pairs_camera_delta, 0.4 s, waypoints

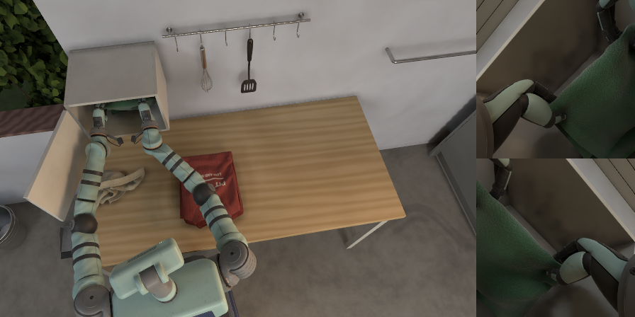R -390 -239 1367, -19 -61 77, -8 -77 -63, 6, tips 13 33 103, 18 51 106, 4 52 106. L -549 -216 1356, -9 -62 78, 3 78 63, 7, tips 13 -29 104, 18 -47 106, 8 -48 106. Base. Camera 2335, 0 -46 -89

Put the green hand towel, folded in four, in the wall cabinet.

R: position x=-3 y=-7 z=+14 rotation rx=-0.6 ry=+0.2 rz=-0.1 grip=-6 thumb thumb_x=+4 thumb_y=+31 thumb_z=-18 index index_x=-2 index_y=-26 index_z=-13 middle middle_x=+0 middle_y=-13 middle_z=-7 | L: position x=-4 y=-7 z=+14 rotation rx=-0.8 ry=+0.5 rz=-0.3 grip=-7 thumb thumb_x=+4 thumb_y=-35 thumb_z=-20 index index_x=-3 index_y=+26 index_z=-14 middle middle_x=-4 middle_y=+15 middle_z=-8 | base forward=+0 left=+0 turn_left=+0.0
